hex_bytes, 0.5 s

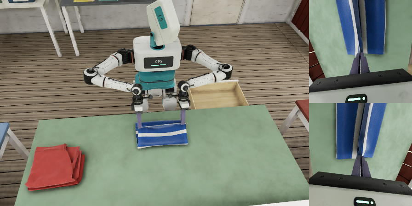R -83 1236 881, 4 91 -40, 10 -40 -91, 3. L 206 1235 911, 4 91 -40, -10 41 91, 4. Base. Camera 2125, 1 75 66, 100 -1 0

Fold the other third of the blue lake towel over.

7FB6B7893725818807F9C80095588E8D6807804FFF800800800
